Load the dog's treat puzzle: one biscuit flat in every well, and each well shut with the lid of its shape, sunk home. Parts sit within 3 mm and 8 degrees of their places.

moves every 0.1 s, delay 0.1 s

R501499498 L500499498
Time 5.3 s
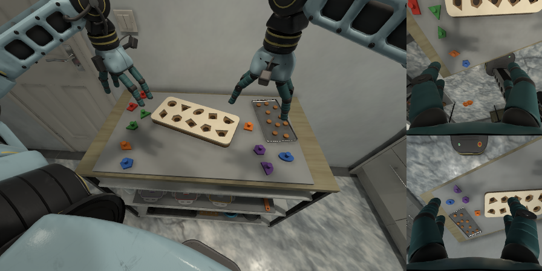C551 R535568329500600500411500545111t519434631i519566631m481566631r481434631e577525266 L442576350500600500590500456112t519566631i519434631m481434631r481566631e392546297 E527551

B500500502
B501499508
R500500498 B502499517
B503498527
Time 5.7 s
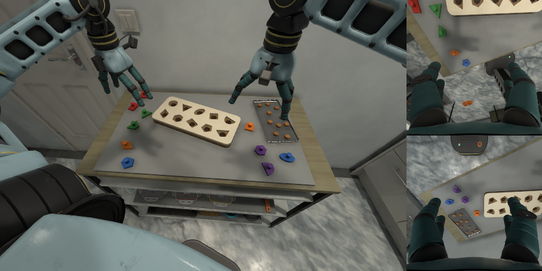C551 R535568329500600500410500545111t519434631i519566631m481566631r481434631e577525266 L442576350500600500590500456112t519566631i519434631m481434631r481566631e392546298 E527551

B503498536
B504497544
R500499498 B505496551
B507495558
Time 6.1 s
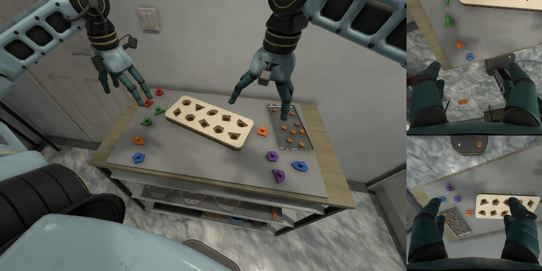C551 R534568329500600500410500545111t519434631i519566631m481566631r481434631e577525264 L442576350500600500590500456112t519566631i519434631m481434631r481566631e394546299 E527551

B507495565
B508495571
B508495576
B508495580
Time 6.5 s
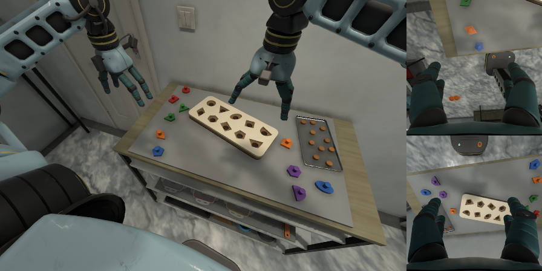C551 R534568329500600500410500545111t519434631i519566631m481566631r481434631e576525266 L442576350500600500590500456112t519566631i519434631m481434631r481566631e392546297 E527551

B508495584
L501499498 B509494586
B510494587
B510494587
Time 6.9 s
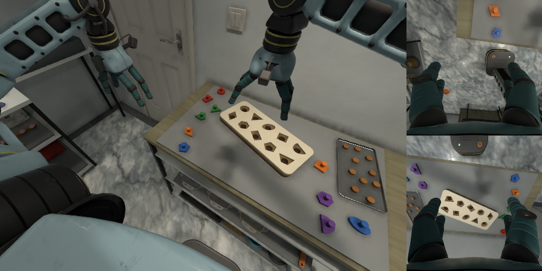C551 R535568329500600500410500545111t519434631i519566631m481566631r481434631e578525263 L442576350500600500590500456112t519566631i519434631m481434631r481566631e395547300 E527551

B509494587
B509494585
B509494583
B508495579
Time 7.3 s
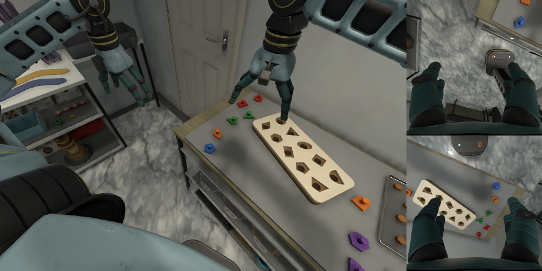C551 R534568329500600500410500545111t519434631i519566631m481566631r481434631e577525263 L442576350500600500590500456112t519566631i519434631m481434631r481566631e394546300 E527551

B508495575
B507495570
B507495564
B506496557
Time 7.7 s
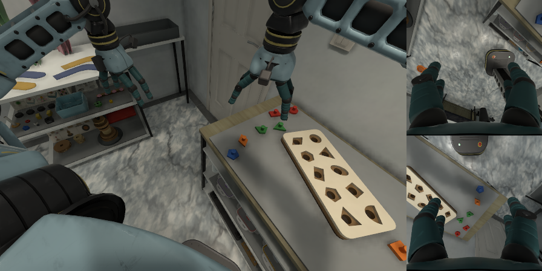C551 R535568329500600500410500545111t519434631i519566631m481566631r481434631e577525264 L442576350500600500590500456112t519566631i519434631m481434631r481566631e394546300 E527551

B505497549
B504497542
B503498533
B503498525
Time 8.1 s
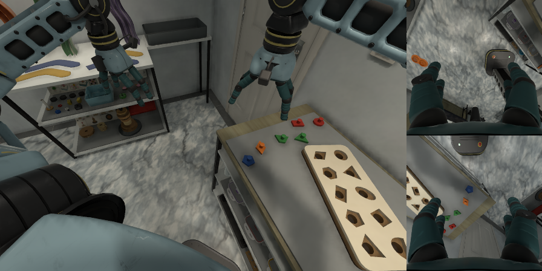C551 R535568329500600500410500545111t519434631i519566631m481566631r481434631e577525265 L442576350500600500590500456112t519566631i519434631m481434631r481566631e393546299 E527551

B502499515
B501499507
hold
L500499498
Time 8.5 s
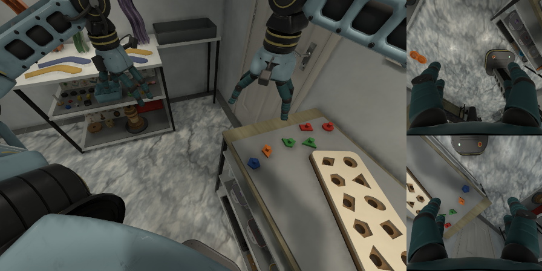C551 R535568329500600500410500545111t519434631i519566631m481566631r481434631e577525266 L442576350500600500590500456112t519566631i519434631m481434631r481566631e392546297 E527551

hold
hold
hold
hold
R501502498 L501501498
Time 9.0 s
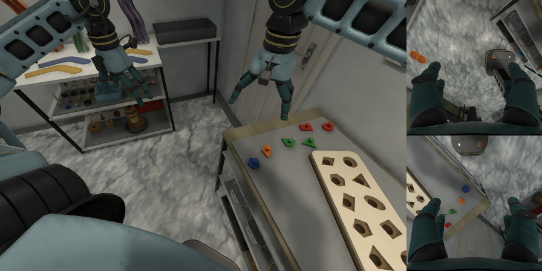C551 R535568329500600500410500545111t519434631i519566631m481566631r481434631e577525266 L442576350500600500590500456112t519566631i519434631m481434631r481566631e392546297 E527551

R501507498e498509501 L501507498e501507501
R501516498e498518501 L500516498e501517501
R500526498e499527501 L500526499e500526500
R500534498e500532501 L500533499e500530500
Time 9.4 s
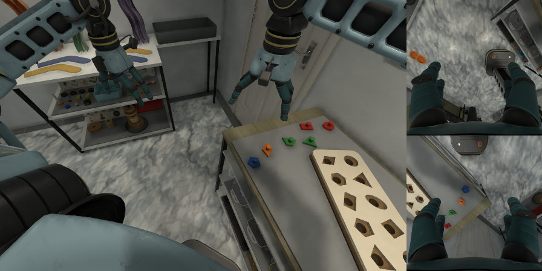C551 R535568329500600500410500545111t519434631i519566631m481566631r481434631e577524266 L442576350500600500590500456112t519566631i519434631m481434631r481566631e392545298 E527551

R500536498e500533501 L501535499e500532500
R501534498e500534501 L501534498e500532500
R501531498e499532501 L501531498e500531500
R501527498e498530501 L500527498e501529501
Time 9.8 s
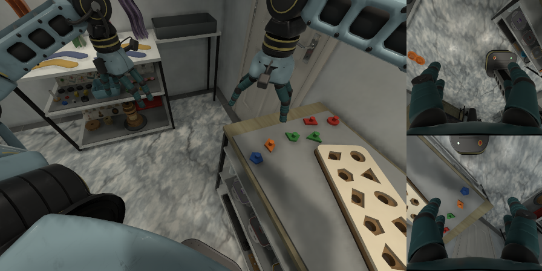C551 R535570329500600500410500545111t519434631i519566631m481566631r481434631e577525266 L442578350500600500590500456112t519566631i519434631m481434631r481566631e392547297 E527551

R501521499e496526501 L500520498e501524501
hold
hold
R500501498
